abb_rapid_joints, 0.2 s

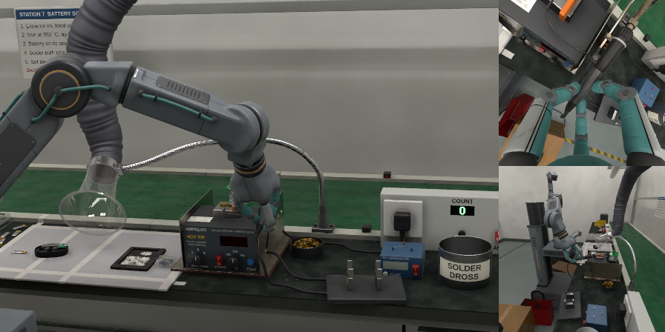R joints 73 37 77 13 73 -24, 352 -537 145, 51 2 -86, 9 -100 3, 21, tips 0 -10 148, 18 15 147, -19 9 146. Torso joints 353. Camera -1142 -949 706, 92 27 -28, 26 -96 -5
MoveAbsJ [73.0,36.8,77.2,13.3,72.8,-24.0], vmax, fine, tool0;
g_MoveTo 20.6;
Set_thumb [0.0,-10.3,148.5];
Set_index [17.7,14.6,146.6];
Set_middle [-19.4,9.4,145.9];
Set_torso [353.0];

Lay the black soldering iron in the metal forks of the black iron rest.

MoveAbsJ [70.6,36.6,75.8,9.8,65.3,-2.3], vmax, fine, tool0;
g_MoveTo 5.8;
Set_thumb [0.0,10.8,136.8];
Set_index [11.2,-3.2,140.7];
Set_middle [-15.7,-2.3,142.1];
